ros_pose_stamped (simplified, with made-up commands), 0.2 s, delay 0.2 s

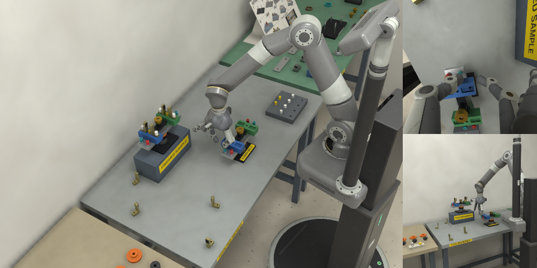R 495 221 128, -1 1 -100, 100 -6 -1, 29, tips 0 -27 175, 30 125 157, 0 25 178, -30 125 157. Base. Camera -455 1213 1494, 53 -49 -69, -72 -69 -6
pose: {position: {x: 0.4949, y: 0.2209, z: 0.1275}, orientation: {x: -0.728, y: -0.686, z: 0.002, w: 0.006}}
gripper: {position: 0.0289}
thumb: {thumb_x: 0.0000, thumb_y: -0.0268, thumb_z: 0.1749}
index: {index_x: 0.0303, index_y: 0.1247, index_z: 0.1566}
middle: {middle_x: 0.0000, middle_y: 0.0254, middle_z: 0.1780}
ring: {ring_x: -0.0303, ring_y: 0.1248, ring_z: 0.1570}
base: {forward: 0.0000, left: 0.0000, turn_left: 0.000}

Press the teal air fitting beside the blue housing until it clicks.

pose: {position: {x: 0.4886, y: 0.2203, z: 0.1419}, orientation: {x: -0.708, y: -0.706, z: 0.001, w: 0.000}}
gripper: {position: 0.0319}
thumb: {thumb_x: 0.0000, thumb_y: -0.0298, thumb_z: 0.1769}
index: {index_x: 0.0303, index_y: 0.1243, index_z: 0.1572}
middle: {middle_x: 0.0000, middle_y: 0.0251, middle_z: 0.1781}
ring: {ring_x: -0.0303, ring_y: 0.1247, ring_z: 0.1571}
